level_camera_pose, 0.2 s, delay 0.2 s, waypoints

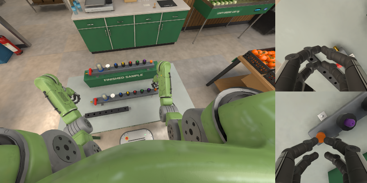R 176 722 438, 0 100 0, -92 0 40, 10, tips 18 -13 147, 18 13 147, -18 14 147, -18 -14 147. L -481 661 273, 0 100 0, 50 0 86, 0, tips 18 6 146, 18 -7 146, -18 -6 146, -18 7 146. Base. Head -10 62. Camera 1633, 0 88 47, 100 0 0
R544680359500600500408500540010t500500500i500500500m500500500r500500500 L380665318500600500550500586000t500500500i500500500m500500500r500500500 B500500500 E500500

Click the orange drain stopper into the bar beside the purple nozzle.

R544682360500600500408500538000t500509500i500491500m500491500r500509500 Lt500498499i500503498m500504499r500496499
